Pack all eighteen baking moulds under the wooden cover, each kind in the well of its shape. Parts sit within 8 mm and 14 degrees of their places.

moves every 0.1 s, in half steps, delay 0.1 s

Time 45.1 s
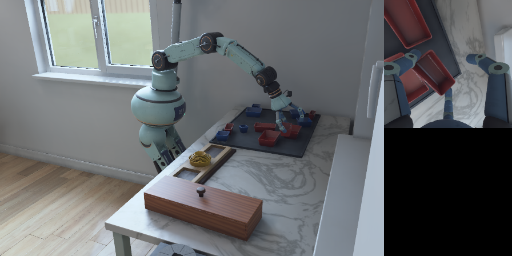C521 R608644628547587487519475405101t500436646i542524646m446533646e523553693

R473502573502434499500m504495501
R473502573503434501500t500504501i502501500
R473500573501434502500t500506501i499499500m506494501
R473500573501434502500t500509500i494496499m512491500
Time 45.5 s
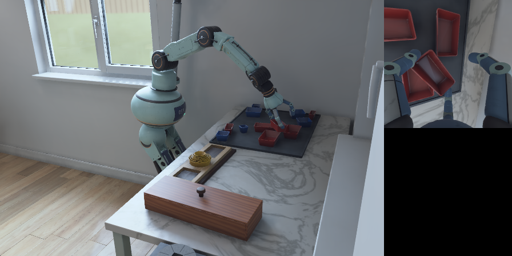C521 R603644644548587509560475424104t500436646i545526647m445533646e521547694

R474502575503434501500t500513500i489494499m517488500
R474502575503434501500t500514501i489494499m518486500
R476500575501434502500t500510501i496498500m512487501
R477502572501436502500t500508500i503501500m506487500
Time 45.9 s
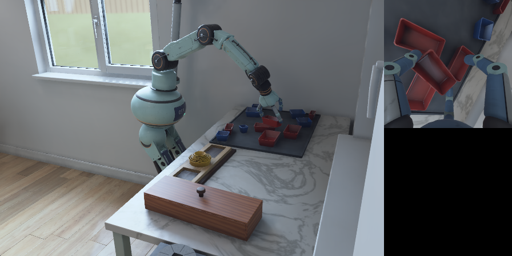C521 R597644661538587531589475461094t500437646i536521646m450534646e521545696

R478506568501440502500t500507500i506504500m503488500
R481510560501448502500t500506500i507504500m502490500
R485514541501464502500t500505501i506504501m503492501
R491514522502480499500t500504501m504494501
